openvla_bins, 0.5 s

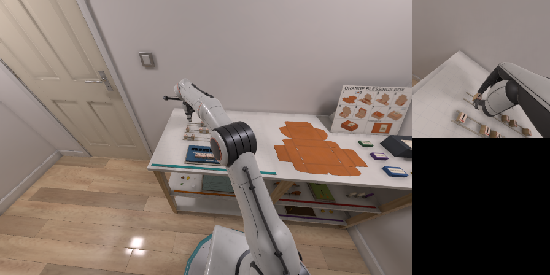R -107 -138 929, 1 71 70, 8 -70 71, 5, tips 21 47 176, 22 84 178, 9 62 96, -14 57 85, -30 58 77. Base. Camera 633, 0 -71 -70

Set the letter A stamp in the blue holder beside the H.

182 167 81 128 128 128 0 128 128 128 128 128 128 128 129 124 128 129 125 127 129 125 128 128 128
